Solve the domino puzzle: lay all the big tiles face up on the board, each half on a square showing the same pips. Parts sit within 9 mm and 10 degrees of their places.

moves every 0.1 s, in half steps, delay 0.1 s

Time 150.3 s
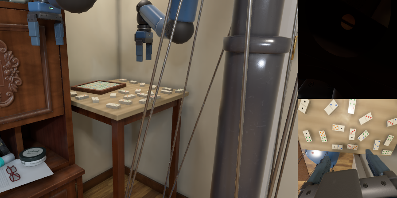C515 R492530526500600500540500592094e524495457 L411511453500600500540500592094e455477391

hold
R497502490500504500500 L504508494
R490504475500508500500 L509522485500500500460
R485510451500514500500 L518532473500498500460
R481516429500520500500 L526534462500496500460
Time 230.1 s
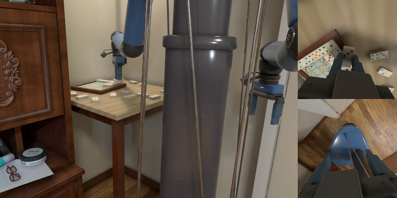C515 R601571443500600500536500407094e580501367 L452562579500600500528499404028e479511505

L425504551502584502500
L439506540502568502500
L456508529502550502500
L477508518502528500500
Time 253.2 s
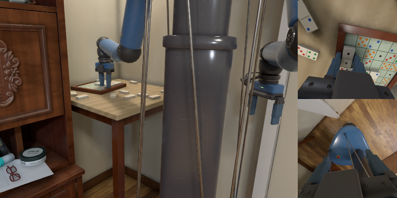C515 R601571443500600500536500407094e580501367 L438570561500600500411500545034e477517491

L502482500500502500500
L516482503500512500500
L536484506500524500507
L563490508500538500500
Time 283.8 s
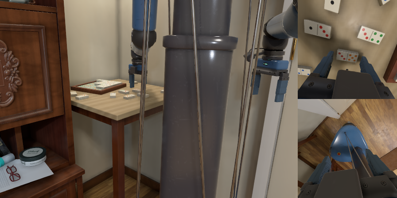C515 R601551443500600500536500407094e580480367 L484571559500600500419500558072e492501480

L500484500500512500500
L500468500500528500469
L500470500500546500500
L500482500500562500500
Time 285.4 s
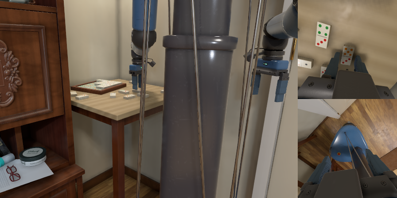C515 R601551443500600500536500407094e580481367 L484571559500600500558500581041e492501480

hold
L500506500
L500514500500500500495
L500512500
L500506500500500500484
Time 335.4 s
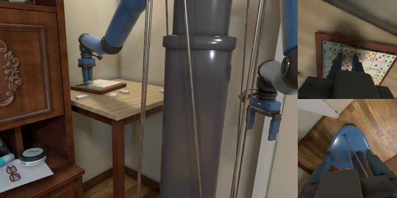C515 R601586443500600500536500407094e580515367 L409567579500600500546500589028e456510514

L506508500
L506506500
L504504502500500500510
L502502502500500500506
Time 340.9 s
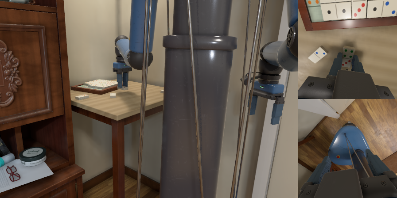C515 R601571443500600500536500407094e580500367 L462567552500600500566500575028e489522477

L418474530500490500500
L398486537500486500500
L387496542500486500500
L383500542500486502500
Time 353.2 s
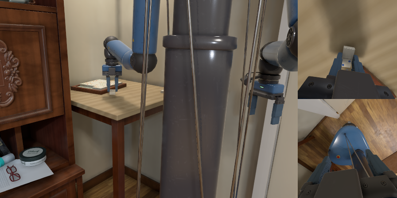C515 R601571443500600500536500407094e580500367 L452568532499600501400500490028e493523464

L458474533500572500500
L449488540498588500500
L441496542498598500500
L439498544500602500500
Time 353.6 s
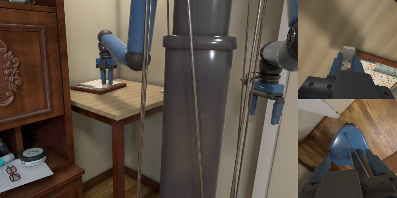C515 R601571443500600500536500407094e580500367 L443562539500600500409500541028e486522474

L439500544502602500500
L441500544502602500500
L441498544502604502500
L443500544500600502500
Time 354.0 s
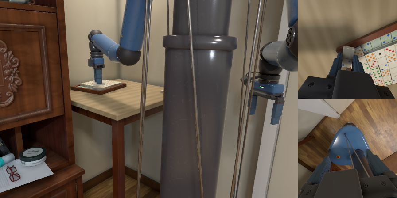C515 R601571443500600500536500407094e580500367 L430562549501600500465501594028e476518486

L445504540500592502500
L456508531500576500500
L467508522500556500500
L483506513502532500500
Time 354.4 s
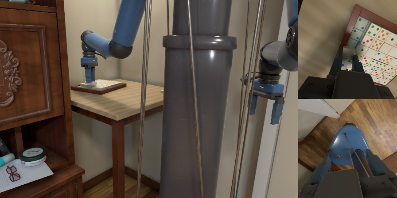C515 R601571443500600500536500407094e580500367 L418563558500600499532500595028e467512495

L494502504502512500500
hold
hold
hold
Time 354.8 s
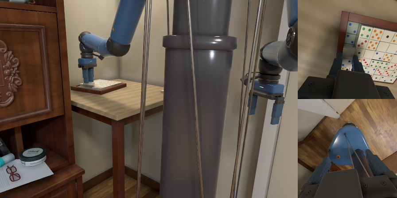C515 R601571443500600500536500407094e580500367 L416564559500600500546500589028e465511497

L500506500
L500510500500502500500
L500514500
L500516500
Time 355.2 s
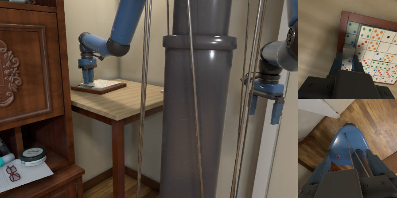C515 R601571443500600500536500407094e580500367 L416565559500600500546500589028e465511497

L502512502
L504506504
L506506502
L504504500500500500510
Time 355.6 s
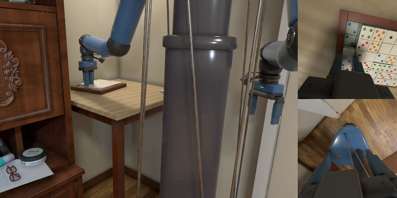C515 R601571443500600500536500407094e580500367 L416568560500600500546500589028e466511497

L502502500500500500506
hold
hold
hold
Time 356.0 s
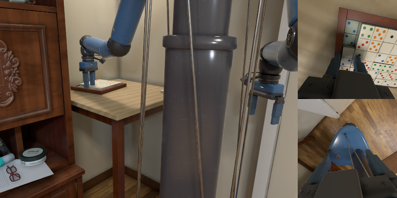C515 R601571443500600500536500407094e580500367 L417569560500600500546500589038e466511497

hold
L500498500
L500490500
L504482500
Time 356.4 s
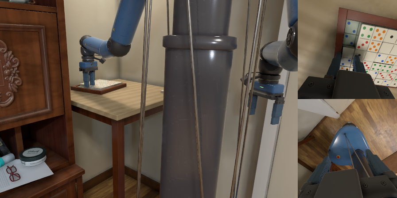C515 R601571443500600500536500407094e580500367 L417569560500600500546500589034e466511497

L518484499
L538490497500500500507
L566496496500502500500
L590498496500504500500
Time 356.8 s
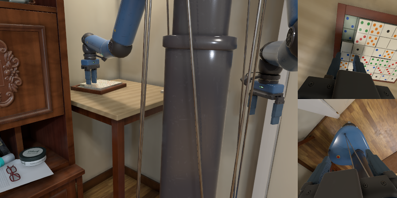C515 R601571443500600500536500407094e580500367 L421566560500600500546500589034e469512496

L610498497498504500500
L622500496498504500500
L626500496500504500500
L626500496500504500500
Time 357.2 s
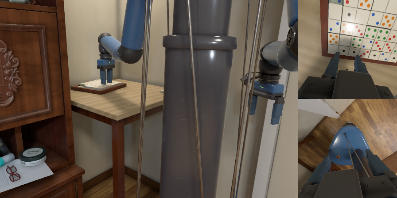C515 R601571443500600500536500407094e581500367 L444565559500600500549501587041e480518489

L628500495500504498500
L628502495500504498500
L628502495500506498500
L628500495
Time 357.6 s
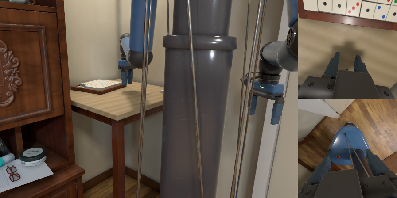C515 R601571443500600500536500407094e581500367 L472565558499600500552500586041e490521481

L626500498500504498500
L626500498500504498500
L624504496500504498500
L616508496500504498500
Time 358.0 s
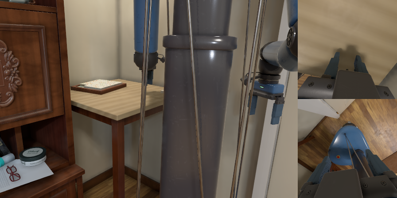C515 R601571443500600500536500407094e581500367 L500565557500600500555500584041e496522478

L594514498500504498500
L568520499
L538520501
L514518501
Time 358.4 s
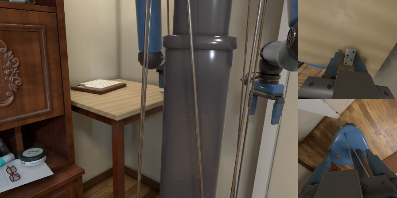C515 R601571443500600500536500407094e581500367 L521569556500600500557500582041e500521480

L504512502
L500508500
hold
hold
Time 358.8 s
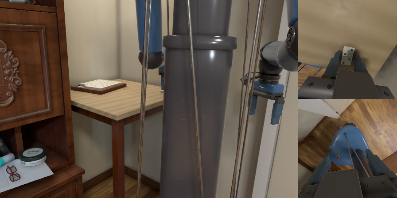C515 R601571443500600500536500407094e580500367 L523571556500600500557500582041e500521480

hold
L502506500
L502512500500502500495
L500510500
L500506500500500502483
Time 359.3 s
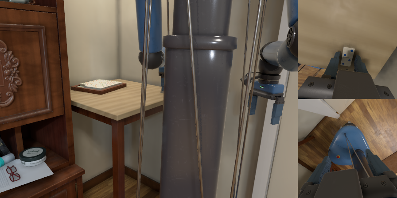C515 R601571443500600500536500407094e580500367 L523573556500600500557500582041e500521480

hold
hold
L500500500
L500498500
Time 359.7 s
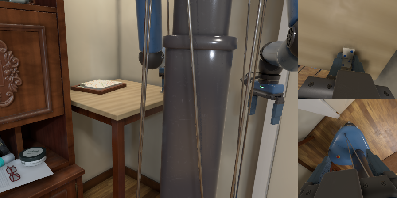C515 R601571443500600500536500407094e580500367 L523574556500600500557500582028e500521480

L500486500500500498494
L498470500
L482458501
L462454503500498502500
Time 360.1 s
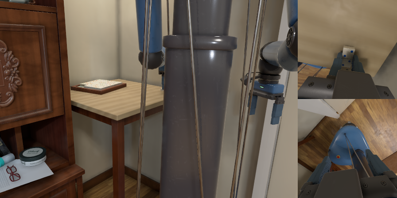C515 R601571443500600500536500407094e580500367 L523569556500600500557500582028e500521480

L434462504
L410474508500498500500
L390486509500496500500
L378496510
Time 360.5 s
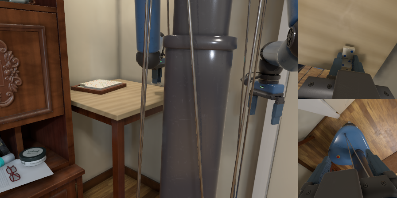C515 R601571443500600500536500407094e580500367 L506562558501600500556499583028e497521480

L372500511500496502500
L372500511500494502500
L372500511
L370500511500496502500
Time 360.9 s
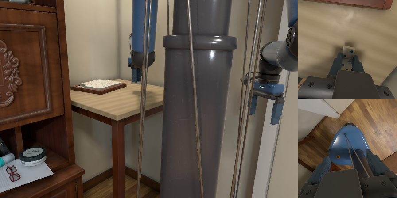C515 R601571443500600500536500407094e580500367 L478562560500600500553500585028e492521482

L371500513500496502500
L373500513500496502500
L372500511500496500500
L370500511500496500500
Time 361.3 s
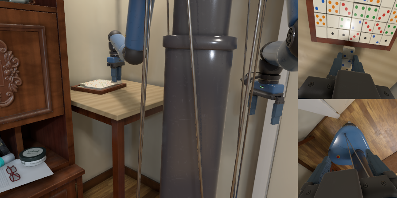C515 R601571443500600500536500407094e580500367 L450562562500600500550500586028e483518489

L372500511500496502500
L373500513500496502500
L377502512500496502500
L385504512
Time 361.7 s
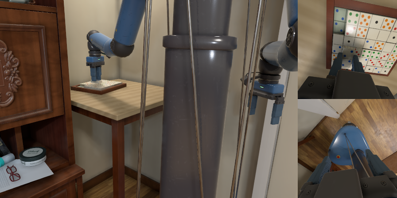C515 R601571443500600500536500407094e580500367 L422562564501600500548500588028e469511498

L406506508500498502500
L432508507
L462506505500498502500
L486502503
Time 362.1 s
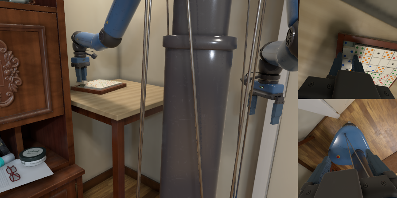C515 R601571443500600500536500407094e580500367 L403564566500600500546500589028e456502505

hold
hold
hold
hold
L500506500
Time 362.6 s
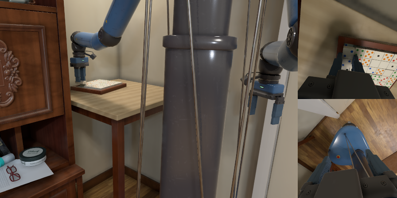C515 R601571443500600500536500407094e580500367 L403564566500600500546500589028e455501506

L500510500
L500512500
L500514500
L502512502
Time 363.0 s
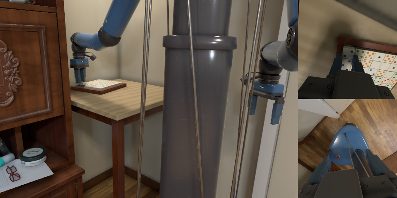C515 R601571443500600500536500407094e580500367 L403566566500600500546500589028e455501506

L506508502
L506506502
L504506502500500500510
L502502500500500500506
